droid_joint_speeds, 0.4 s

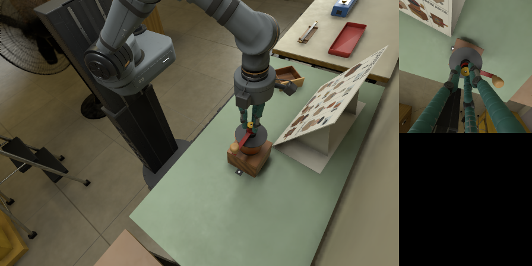R joints 39 -61 39 91 -16 58 122, 564 49 217, 1 0 -100, 90 -43 1, 23. Torso joints 857. Base. Camera 754 -335 759, -46 40 -80, 78 61 -15

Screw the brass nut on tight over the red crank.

[-0.01, 0.01, 0.00, 0.00, 0.00, 0.00, 0.14, 0.86, 0.000, 0.000, 0.000, 0.000]
